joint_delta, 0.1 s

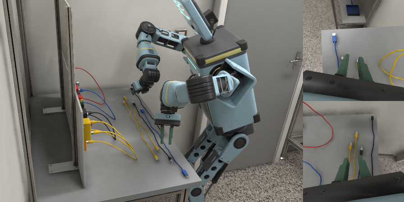R joints 131 4 -119 110 -92 100 -19, 426 -108 119, 30 -61 -74, -88 -47 4, 24. L joints 139 52 -137 141 -109 100 -12, 334 366 100, 10 62 -78, 99 -15 1, 24. Torso joints 446. Base. Camera 601 1469 848, -15 -88 -44, -99 13 7

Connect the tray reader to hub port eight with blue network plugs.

R473472502485538501594500 L461636510507433557460500 T499 B500500500
